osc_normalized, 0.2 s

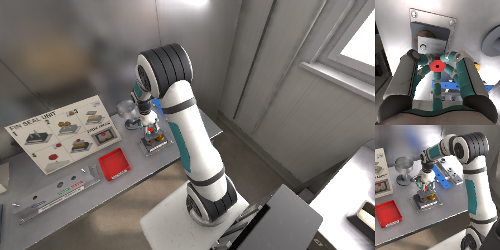R 571 -44 112, 0 0 -100, 66 -75 0, 29, tips 0 -23 146, 22 -6 146, 13 18 146, -13 17 146, -22 -6 147. Camera 3 138 831, 49 -40 -77, -63 -78 0

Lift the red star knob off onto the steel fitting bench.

[0.000, 0.000, 0.000, -0.002, 0.001, 0.643, 0.82, 0.000, 0.000, 0.000, 0.000, 0.000, 0.000, 0.000, 0.000, 0.000, 0.000, 0.000, 0.000, 0.000, 0.000, 0.000]
